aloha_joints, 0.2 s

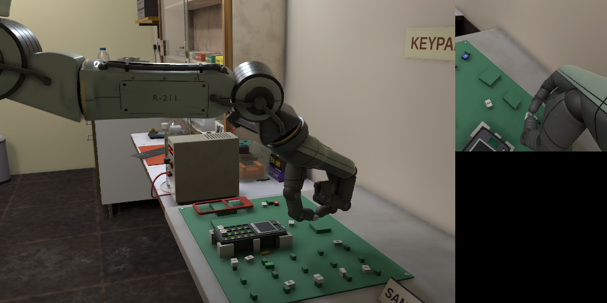R joints -2 4 85 14 -52 -23, 597 76 40, 3 1 -100, 94 34 3, 0, tips 22 41 129, 25 68 130, 8 54 78, -13 51 69. Torso joints 826. Base. Camera 397 -592 342, 7 96 -26, 100 -8 -1
[-0.036, 0.062, 1.478, 0.242, -0.901, -0.400, 0.00, 0.022, 0.041, 0.129, 0.025, 0.068, 0.130, 0.008, 0.054, 0.078, -0.013, 0.051, 0.069, 0.826, 0.000, 0.000, 0.000]

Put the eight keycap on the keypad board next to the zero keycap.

[0.013, 0.049, 1.494, 0.388, -0.976, -0.640, 0.00, 0.023, 0.044, 0.127, 0.025, 0.065, 0.129, 0.008, 0.053, 0.078, -0.013, 0.050, 0.070, 0.826, 0.000, 0.000, 0.000]
